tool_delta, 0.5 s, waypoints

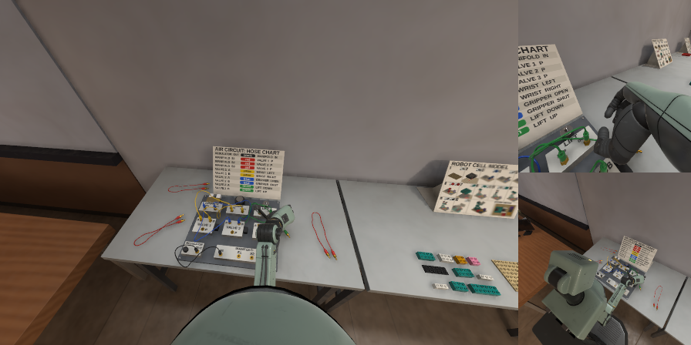R 88 769 507, -20 80 57, 90 -8 43, 11, tips 22 35 128, 23 78 131, 8 53 90, -13 48 79. Base. Head 3 44. Camera 889, 0 70 72, 100 0 0

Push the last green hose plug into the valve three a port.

R468511478503453459501t500499500i500500500m500500499r500500500 B500500500
